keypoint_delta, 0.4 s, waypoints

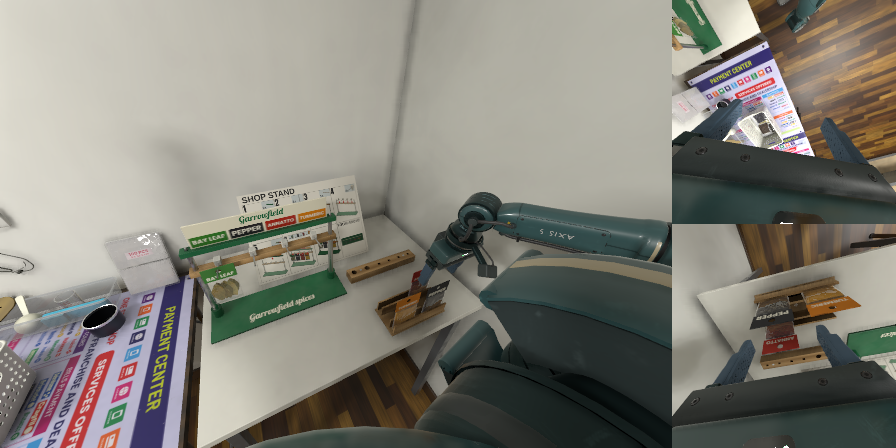R 260 434 392, -7 99 15, -91 0 -41, 86. L -437 52 -17, 0 100 -1, -21 -1 -98, 110. Base. Head -35 35. Camera 605, 0 58 81, 100 0 0

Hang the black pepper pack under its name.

R517505501500500500500500500 L500500500 E501500
